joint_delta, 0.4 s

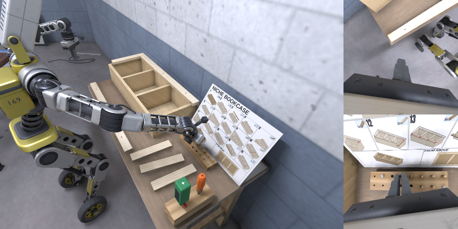R joints 83 71 -110 49 124 -42 -35, 504 -629 71, 50 0 -87, 0 -100 0, 6. L joints 99 75 -80 125 103 -104 -4, 331 300 253, -1 0 -100, -82 -57 0, 0. Torso joints 358. Base. Camera -33 -996 810, 52 54 -66, 72 -69 1

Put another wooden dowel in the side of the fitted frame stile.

R619563498675309476573494 B500500500
